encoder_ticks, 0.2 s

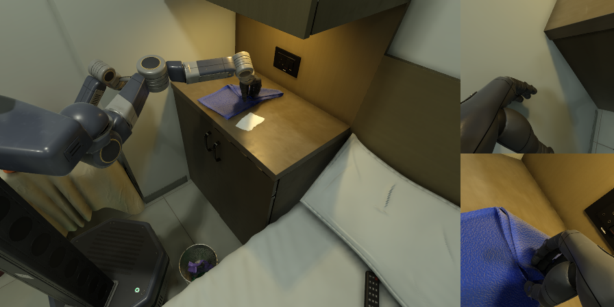R joints 16 101 99 49 -70 -67 -60, 606 -566 830, 5 -1 -100, 98 -21 5, 27, tips 15 25 124, 21 68 125, 4 67 125, -13 65 122, -29 69 110. L joints -38 53 -1 82 -22 -103 28, 530 -74 799, 0 0 -100, -100 0 0, 96, tips 15 12 123, 21 -106 124, 4 -106 125, -13 -107 122, -28 -104 102. Torso joints 358. Camera -321 -631 1417, 69 10 -72, 14 -99 0
2235,3193,3174,2607,1252,1281,1369,27,15,25,124,21,68,125,4,67,125,-13,65,122,-29,69,110,1616,2652,2034,2976,1798,875,2367,96,15,12,123,21,-106,124,4,-106,125,-13,-107,122,-28,-104,102,358

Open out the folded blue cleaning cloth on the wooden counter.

2235,3193,3174,2607,1251,1281,1370,31,15,24,124,20,71,125,4,70,125,-12,70,121,-28,72,109,1616,2652,2033,2976,1798,875,2367,96,15,12,123,21,-106,124,4,-106,125,-13,-107,122,-28,-105,102,358
